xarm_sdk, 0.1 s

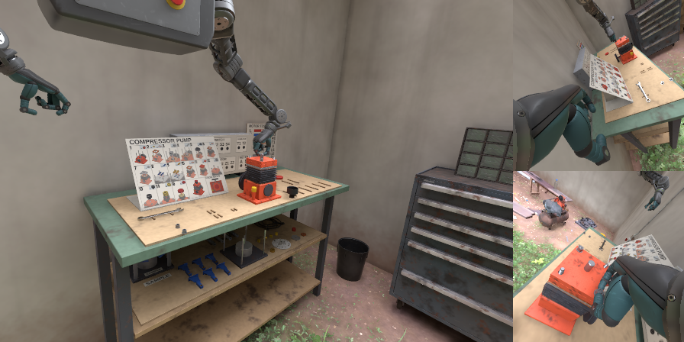R 200 -634 198, -1 0 -100, 3 100 -1, 1, tips 18 36 105, 18 60 108, 6 45 63, -11 43 55. L 341 160 361, -1 0 -100, -26 97 0, 30, tips 15 -16 107, 16 -78 108, 6 -44 74, -10 -40 66. Base. Camera -677 209 425, 71 -66 -24, -67 -74 6
right.set_servo_cartesian([199.9, -633.6, 198.2, -179.7, -0.4, 178.3])
right.set_gripper_position(13)
right.move_thumb(18.3, 35.9, 105.5)
right.move_index(18.2, 60.0, 108.0)
right.move_middle(6.4, 44.8, 62.9)
right.move_ring(-10.8, 43.2, 55.4)
left.set_servo_cartesian([340.9, 159.7, 361.4, 180.0, -0.3, -164.9])
left.set_gripper_position(263)
left.move_thumb(15.4, -16.3, 106.9)
left.move_index(16.1, -78.2, 107.7)
left.move_middle(6.2, -43.8, 74.0)
left.move_ring(-10.2, -40.0, 65.7)
base.move(0.0, 0.0, 0.0)

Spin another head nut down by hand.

right.set_servo_cartesian([198.6, -635.0, 198.1, -179.4, -0.3, 178.0])
right.set_gripper_position(0)
right.move_thumb(18.4, 36.9, 105.5)
right.move_index(18.2, 59.0, 108.0)
right.move_middle(6.4, 44.8, 63.5)
right.move_ring(-10.8, 43.2, 55.3)
left.set_servo_cartesian([340.9, 159.8, 361.5, 179.9, -0.3, -165.0])
left.set_gripper_position(267)
left.move_thumb(15.0, -16.2, 106.9)
left.move_index(16.2, -77.6, 107.6)
left.move_middle(6.2, -44.0, 73.9)
left.move_ring(-10.2, -40.4, 65.1)
base.move(0.0, -0.1, 0.0)
